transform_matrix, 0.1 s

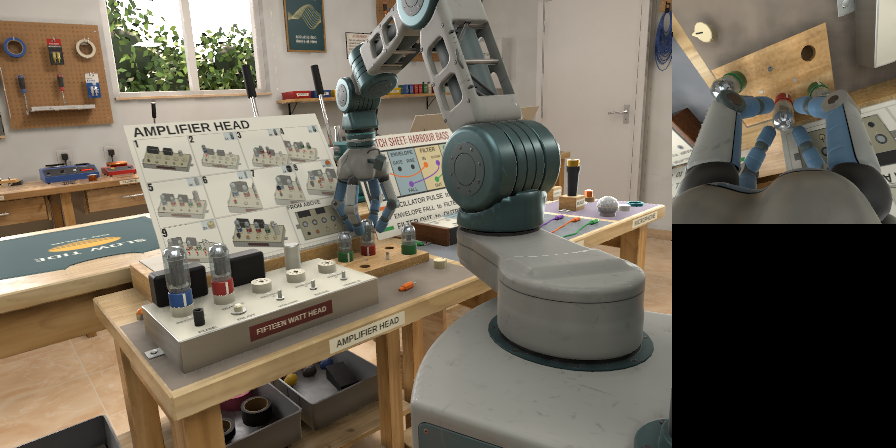R 501 -310 83, 0 0 -100, 99 13 0, 42, tips 0 -31 157, 31 0 158, 0 31 158, -30 0 157. Base. Camera -30 525 306, 57 -79 -22, -82 -58 -7
matrix: -0.129 0.992 -0.002 0.501 0.992 0.129 -0.003 -0.310 -0.002 -0.003 -1.000 0.083; gripper: 0.042; thumb: 0.000 -0.031 0.157; index: 0.031 0.000 0.158; middle: 0.000 0.031 0.158; ring: -0.030 0.000 0.157
base: 0.000 0.000 0.000

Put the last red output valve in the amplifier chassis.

matrix: -0.129 0.992 -0.002 0.501 0.992 0.129 -0.003 -0.310 -0.003 -0.002 -1.000 0.083; gripper: 0.035; thumb: 0.000 -0.026 0.157; index: 0.026 0.000 0.158; middle: 0.000 0.025 0.158; ring: -0.025 0.000 0.157
